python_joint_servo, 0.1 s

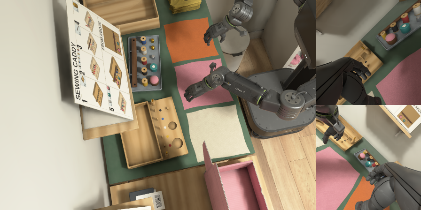R joints 125 35 -112 111 -100 69 -103, 530 -96 202, 0 0 -100, 100 0 0, 48, tips 13 9 105, 18 70 105, 3 70 105, -10 70 102, -23 72 92. L joints 102 25 -107 75 72 -59 59, 669 102 106, -1 0 -100, -100 1 1, 48, tips 12 -9 104, 18 -70 105, 3 -69 105, -10 -70 102, -23 -72 92. Torso joints 612. Base. Camera 893 640 1458, -3 -36 -93, -98 20 -4
right.servo_j([2.180, 0.617, -1.952, 1.929, -1.750, 1.207, -1.791])
right.gripper.move(0.048)
right.move_thumb(0.013, 0.009, 0.105)
right.move_index(0.018, 0.070, 0.105)
right.move_middle(0.003, 0.070, 0.105)
right.move_ring(-0.010, 0.070, 0.102)
right.move_little(-0.023, 0.072, 0.092)
left.servo_j([1.774, 0.428, -1.864, 1.315, 1.259, -1.026, 1.023])
left.gripper.move(0.048)
left.move_thumb(0.012, -0.009, 0.104)
left.move_index(0.018, -0.070, 0.105)
left.move_middle(0.003, -0.069, 0.105)
left.move_ring(-0.010, -0.070, 0.102)
left.move_little(-0.023, -0.072, 0.092)
torso.move(0.612)
base.move(0.000, 0.000, 0.000)

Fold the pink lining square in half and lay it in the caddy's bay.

right.servo_j([2.144, 0.591, -1.960, 1.865, -1.765, 1.182, -1.818])
right.move_middle(0.003, 0.069, 0.105)
left.servo_j([1.762, 0.421, -1.866, 1.300, 1.251, -1.014, 1.022])
left.move_thumb(0.012, -0.008, 0.104)
